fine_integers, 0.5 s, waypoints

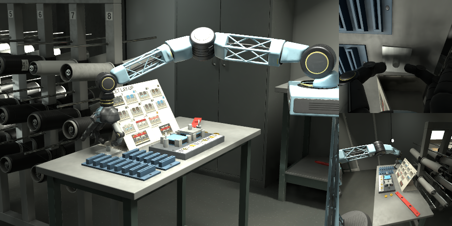R 943 139 894, 0 0 -100, 91 -40 0, 42, tips 0 -34 158, 30 124 157, 0 31 160, -30 124 157. Base. Camera 256 2115 1509, 20 -95 -22, -98 -20 0
94292,13858,89444,-26300,-17144,58,4191,0,-3385,15771,3034,12440,15716,0,3137,16032,-3034,12444,15724,0,0,0

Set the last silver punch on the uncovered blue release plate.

94563,13474,87455,-26225,-17258,61,1494,0,-1963,15774,3034,12443,15712,0,1708,16032,-3034,12451,15722,5,0,1
